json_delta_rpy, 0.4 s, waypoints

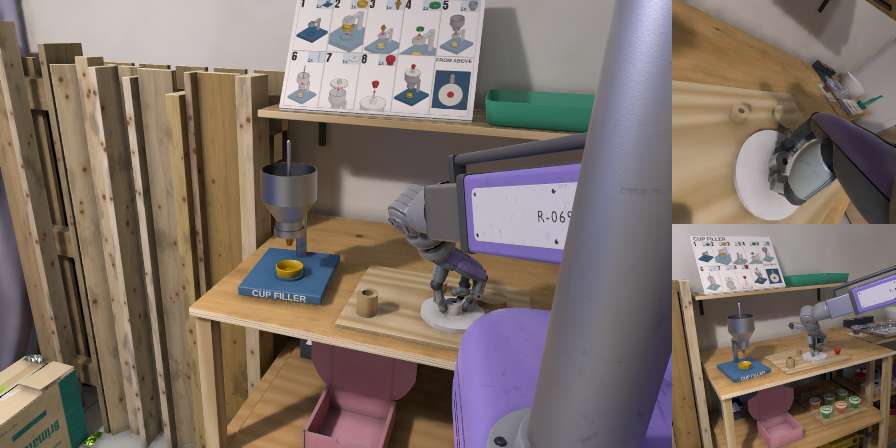R 576 177 833, 0 1 -100, 50 -87 0, 23, tips 15 27 121, 24 65 123, 6 66 123, -8 31 76, -18 32 68. Camera -269 268 1300, 92 15 -36, 17 -99 3

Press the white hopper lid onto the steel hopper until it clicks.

{"arm": {"position": {"x": -0.1, "y": -0.5, "z": 3.2}, "grip": 0.09, "thumb": {"thumb_x": 0.8, "thumb_y": 9.4, "thumb_z": -2.6}, "index": {"index_x": -1.0, "index_y": -6.0, "index_z": -1.0}, "middle": {"middle_x": -0.1, "middle_y": -5.4, "middle_z": -1.8}, "ring": {"ring_x": -0.1, "ring_y": -1.7, "ring_z": -6.3}, "little": {"little_x": 1.7, "little_y": -1.8, "little_z": -7.1}}}
